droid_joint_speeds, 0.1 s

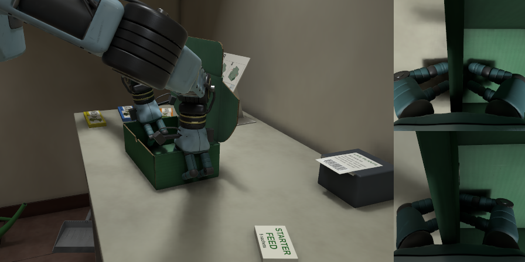R joints 64 27 -97 84 70 -72 -34, 444 -104 4, -5 -2 -100, -9 100 -1, 3, tips 19 -14 107, 19 5 107, -19 5 107, -19 -14 108. L joints 80 35 -121 106 -123 57 1, 420 133 11, 19 1 -98, 9 -100 1, 26, tips 19 21 109, 19 -21 109, -19 -21 109, -19 21 109. Torso joints 744. Base. Camera 193 -816 391, 33 88 -33, 94 -35 1

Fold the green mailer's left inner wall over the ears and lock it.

[0.00, 0.01, 0.00, 0.02, -0.01, 0.00, 0.01, 1.00, 0.000, 0.000, 0.000, 0.000, 0.000, 0.000, 0.000, 0.000, 0.000, 0.000, 0.000, 0.000, 0.00, -0.02, 0.01, 0.04, -0.03, 0.11, 0.14, 0.77, 0.000, 0.000, 0.000, 0.000, 0.000, 0.000, 0.000, 0.000, 0.000, 0.000, 0.000, 0.000, 0.001, 0.000, 0.000, 0.00]
